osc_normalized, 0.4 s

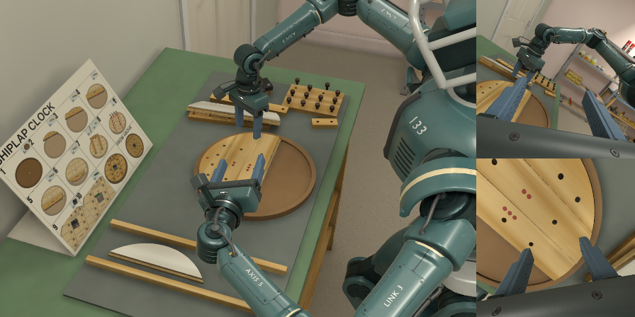R 510 -211 94, -1 9 -100, 80 -60 -7, 62. L 449 111 270, 0 -100 1, -94 0 35, 76. Base. Camera 245 915 1054, 19 -71 -68, -97 -24 -1

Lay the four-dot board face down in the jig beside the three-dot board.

[0.162, -0.448, -0.001, 0.155, 0.160, -0.784, -0.13, 0.000, 0.000, 0.000, 0.000, 0.000, 0.000, -0.37, 0.000, 0.000, 0.000]
